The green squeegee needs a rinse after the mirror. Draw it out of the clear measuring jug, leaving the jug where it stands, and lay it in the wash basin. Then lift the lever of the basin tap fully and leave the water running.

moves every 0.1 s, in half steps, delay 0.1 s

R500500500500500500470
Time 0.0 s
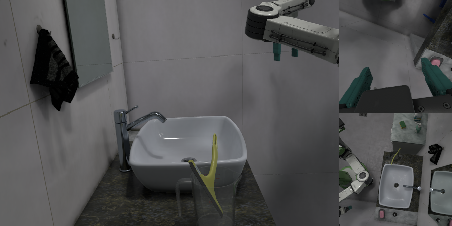C514 R624534577503599510411507455094e575497502

R494502496498500502500
R483506487498500504500
R462512469493498510500
R439520452489498515500
R424526439487496519500
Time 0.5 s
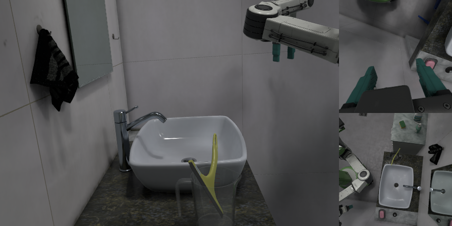C514 R619536572498600507411502454071e574496499

R416530430485496521500
R415530426484496523500e467498450
R415530424484496525500
R417530421486496523500
R419530419486496523500
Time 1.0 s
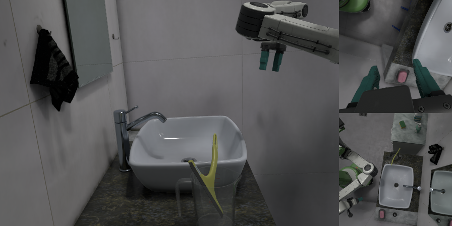C514 R597544553478597493415478452064e565495486

R421528419486496523500
R423528419486496523500e478500442
R425528417486494523500e478502440
R427528413486494523500
R429526413487494521500
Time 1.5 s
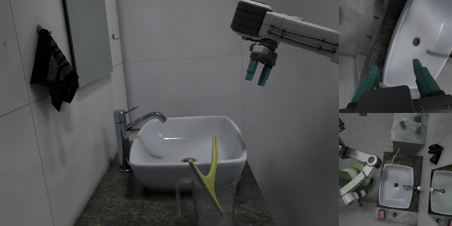C514 R577552532460589481424456453064e558494470

R430526411489496521500
R432526411488496523500e500468436
R434526410488494523500e506464438
R434526410489494521500e502482440
R436528408491496521500
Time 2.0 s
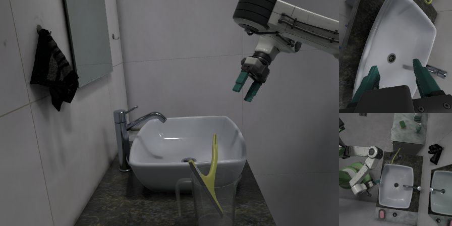C514 R559559508444577470437437455064e557489453

R438524408491496521500
R440524408491494521500
R440526408491494521500
R442526408491496521500
R446524408491496521500
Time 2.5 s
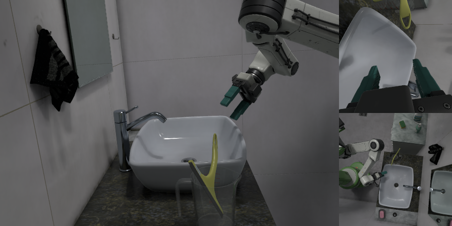C514 R542566483432562461452422459064e556490436

R449522415493496520500
R460516431495496516500e499526448
R475510454495498510500e498522464
R488506475498498506500e499510480
R495502492e500500496
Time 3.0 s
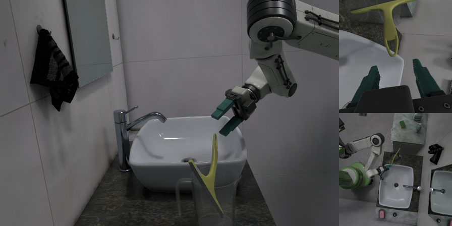C514 R532571466426550455465414462064e556495423

hold
hold
hold
R499504492
R493512482
R486524465
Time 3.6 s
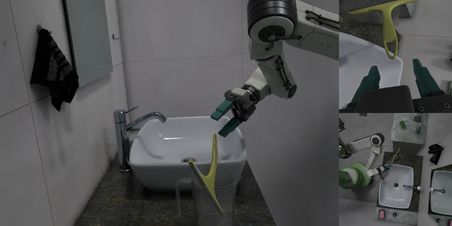C514 R531571465426550455466414462064e556495422

R481530455
R479530451
R481528455500500500495
R482524461
R486522467502500500495
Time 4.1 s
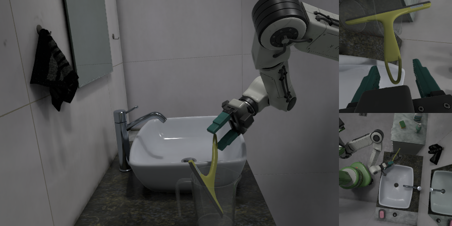C514 R527578454426550455466414462064e558498413

R490516473
R491512481500500500495
R495506490
R498502496500500500495
hold
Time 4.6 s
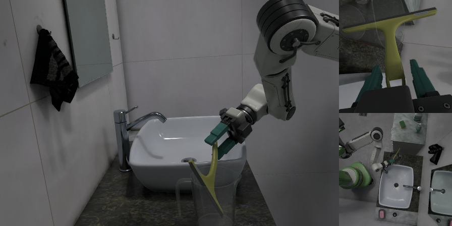C514 R524583447426550455466414462054e559500408

R500498500500500500495
hold
R500500502500500500495
hold
R500500500500500500495
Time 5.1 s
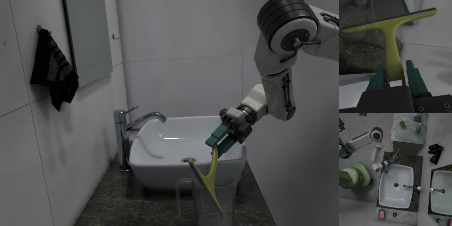C514 R524583447426550455466414462039e560500408

hold
R500498500500500500495
hold
R500500500500500500495
R502500500500500500504
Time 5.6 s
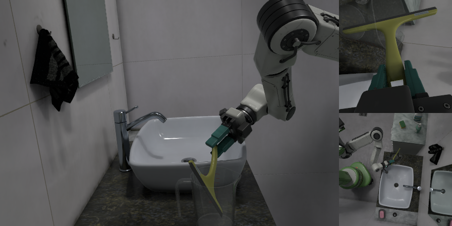C514 R524583447426550455466414462034e560500408

hold
hold
hold
R500486500e505500488
R500470500e512500475
R500448500e518480475
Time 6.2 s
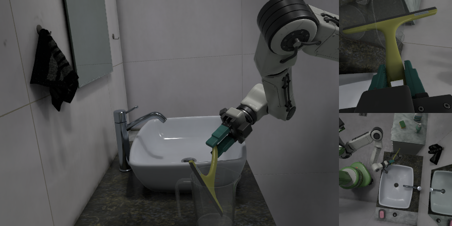C514 R524582448426550455465414462034e560500407

R498430502498502500500e525456482
R495412512490504495500e525456488
R491408521481504491500e518456507
R488422533471506488500e502456536
R485442539467508488500e494456558
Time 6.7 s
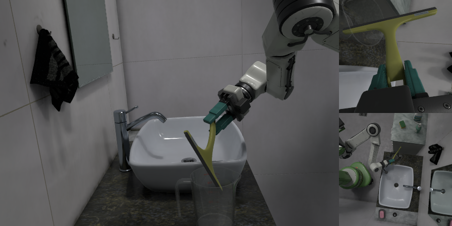C514 R523563450427550454461414468034e565491403

R483456539467508486500e492466560
R486460535471506488500e489484545
R490470525479506491500e488502525
R493482516486504493500e491508511
R495492508e496508506
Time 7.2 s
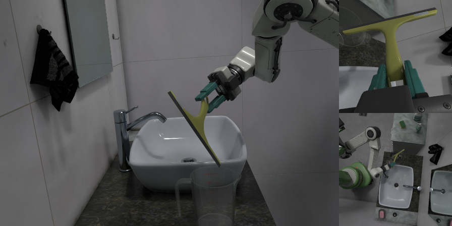C514 R520551459429545446450413494034e563485415

R500498504498500500500
hold
hold
hold
R501504510498502496500
R504510526499504490500
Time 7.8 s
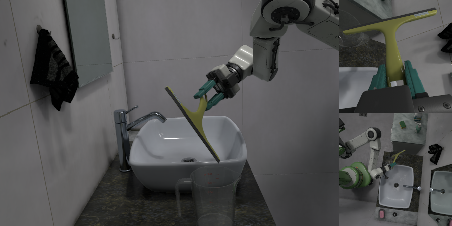C514 R519551460429544445449414497034e563486416

R511520553499508480500
R515528573498512472500
R516534587498514466500
R518536591498516464500
R518536591498516464500
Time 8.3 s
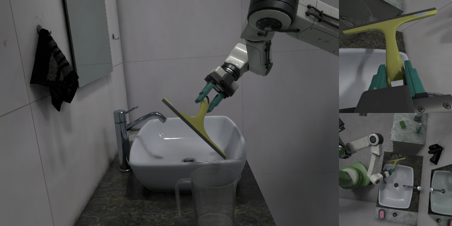C514 R522557477436559450431428503034e558489425

R518538589498518464500
R517538585498518466500
R517536583498520466500
R517536581498520466500
R515536577498520466500
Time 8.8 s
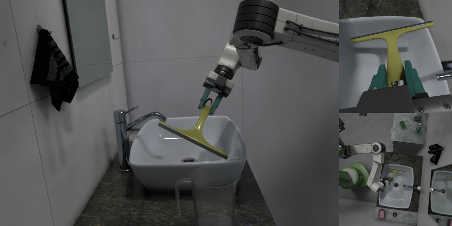C514 R526567499451577458413454518032e553497440

R511538573496522468504
R512536569498524468500
R510538567498524468500
R508538563498524468500
R504546566498524470500
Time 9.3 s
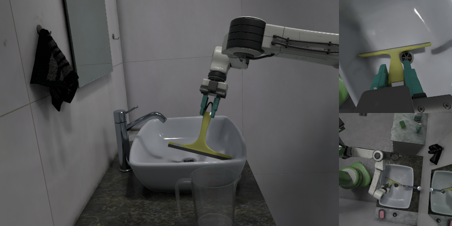C514 R529578518469588465409482537030e551506453

R498554566500524472500
R480568559499516478500
R465578546501508488500
R470574532500504496500
R485562521
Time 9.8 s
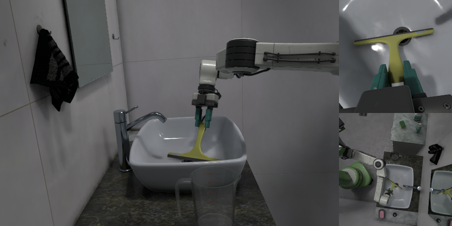C514 R525594533481593467413500550030e552519469

R499556516
R505556512
R505550508
R505546508
R504544506
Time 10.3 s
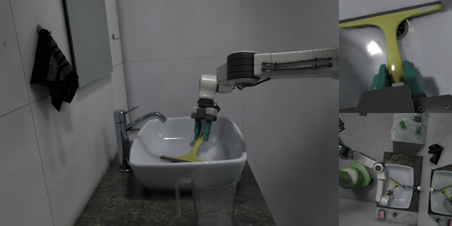C514 R525609536480592467414500551030e554529475

R504542506
R502536504
R504530504502500500521
R502518502
hold
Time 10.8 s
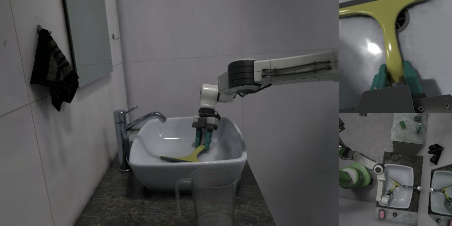C514 R526618538481593468414500551030e555535477

hold
hold
hold
hold
hold
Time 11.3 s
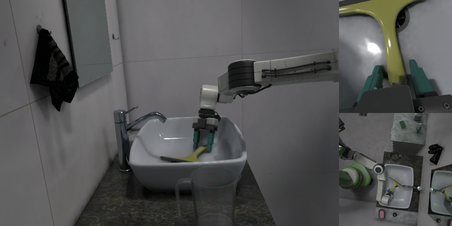C514 R526619538481593468414499551051e555536477

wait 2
R500486500
R502470500
R502444500500506500500
R502424502500512500495
R498404502500522500500
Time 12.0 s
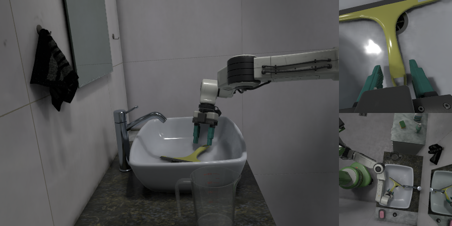C514 R526610538480593469415499553051e554532476

R496396504502532500495
R490394501502536500500
R480398497500538502495
R468406492498538504500
R461414489498538506495
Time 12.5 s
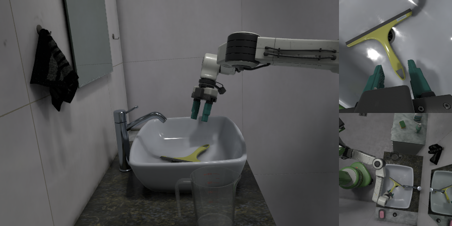C514 R523584538470593477435498576046e552515469

R449422485498538506500
R441428480497538508495
R430438473497536510500
R420444471497536510495
R408452468497536512500
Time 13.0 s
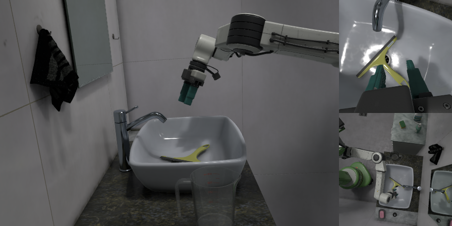C514 R507565533458590487464497593041e552504458

R402460464495536512494
R398470461495534514500
R396476461495532514500
R400484462497528514500
R410488464497524512500
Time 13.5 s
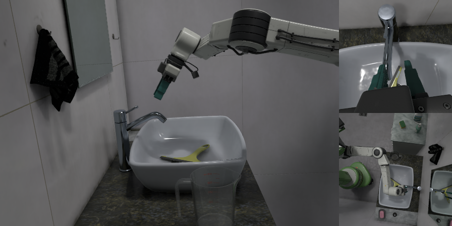C514 R481556523446584498494498600034e552502448

R434494474497518510500
R459498485498510506500
R482498493500504504500
R494498498500502502500
hold
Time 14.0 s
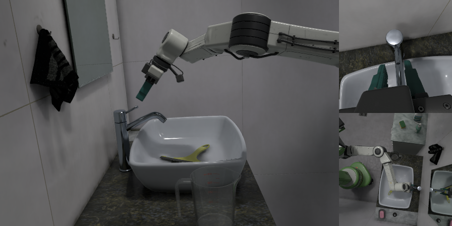C514 R469555518441581504506500600034e551504445

hold
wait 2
R496508502
R492518503
R484532505
R478540507
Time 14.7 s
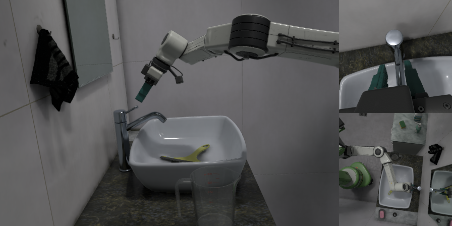C514 R468557518441581503506500600034e551506445

R476542506
R478534505
R482526503
R486520501
R492512499
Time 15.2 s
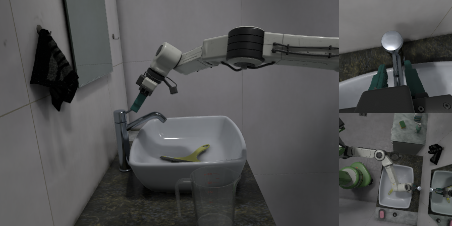C514 R462566519441581504506500600034e550513450

hold
hold
R502498500500500500466
hold
hold
hold
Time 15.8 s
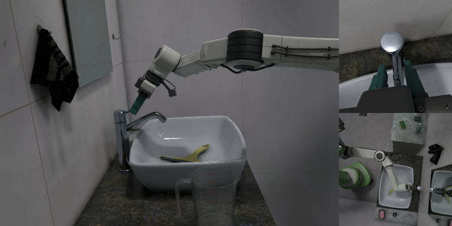C514 R461568519441581503506500600034e550514451

hold
hold
hold
hold
hold
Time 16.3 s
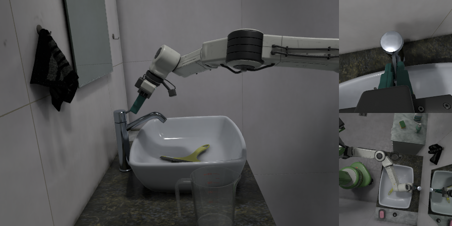C514 R461568519441581503506500600010e550514451

hold
R498494500
R494490502
R490482501500500502500
R484474501
R476466500502500504500
R472460502502500506500
R470462502501500508500
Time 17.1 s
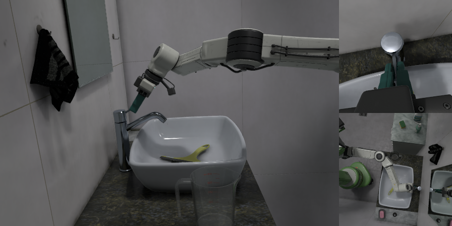C514 R460567520442582504506500600010e550513452

R470466502
R470470502
R474474502
R478480501502500506500
R480482501
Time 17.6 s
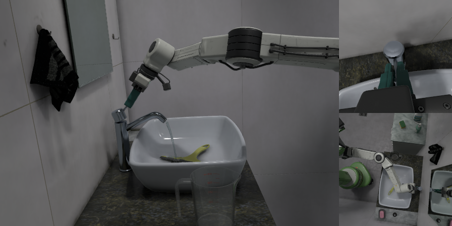C514 R456562520441581504506500600010e550513456

hold
hold
R486488501
hold
hold
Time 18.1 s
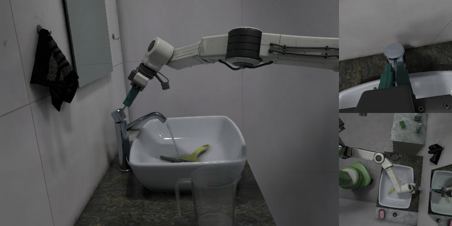C514 R455561520441580504506500600010e550512456

R488490501
R500500500500500500500
hold
hold
hold
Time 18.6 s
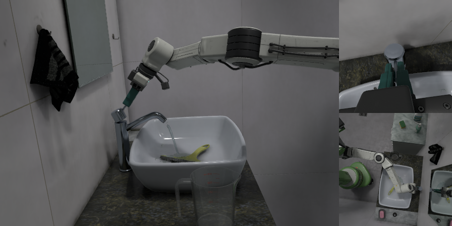C514 R455561520441580504506500600010e550512456

hold
hold
hold
hold
R500500500500500500524
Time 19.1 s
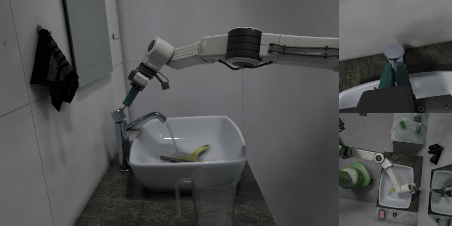C514 R455561520441580504506500600010e550512456

hold
hold
hold
hold
hold
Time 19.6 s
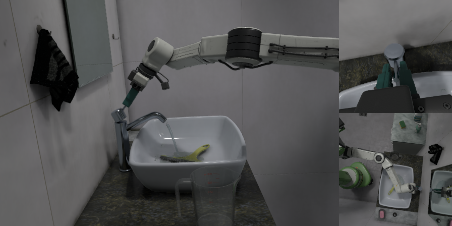C514 R455561520441580504506500600022e550512456

hold
hold
R502496500500500500540
R504482500500500504540
R508466499500500506540
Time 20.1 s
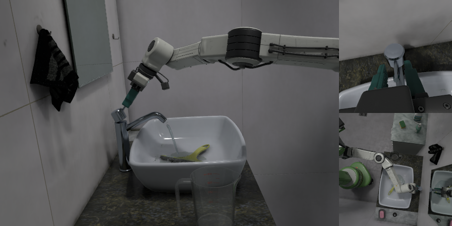C514 R455561520441580504506500600034e550512456

R528452494500500502540
R551444491500500500540
R569446482500500500540
R576454477500500500535
R564466478
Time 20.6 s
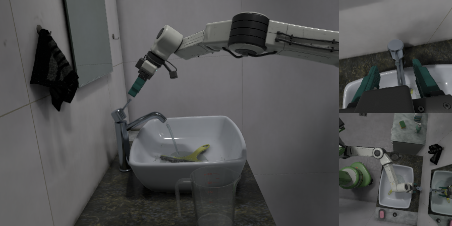C514 R465549518439579504506500600068e552502446

R543478485
R520490493
hold
hold
hold
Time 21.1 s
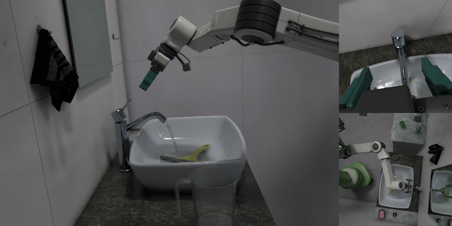C514 R474544515439579504506500600094e554496438

hold
hold
hold
hold
hold
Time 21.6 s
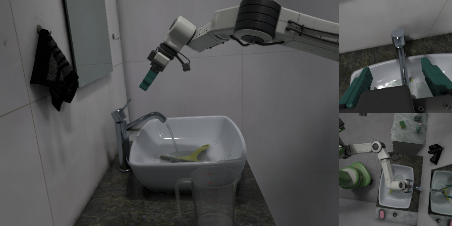C514 R474544515439579504506500600094e554496438

hold
hold
hold
hold
hold
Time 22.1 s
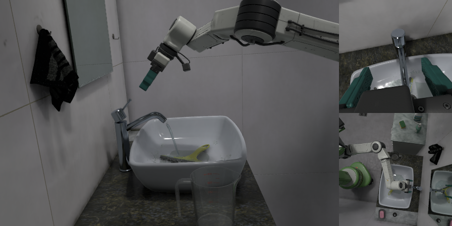C514 R474544515439579504506500600094e554496438

hold
hold
hold
hold
hold
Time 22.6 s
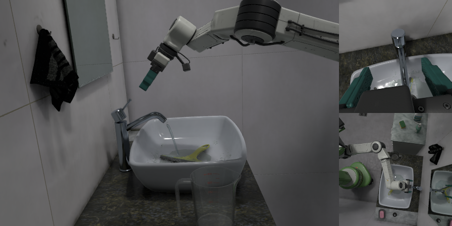C514 R474544515439579504506500600094e554496438

hold
hold
hold
hold
hold
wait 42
done
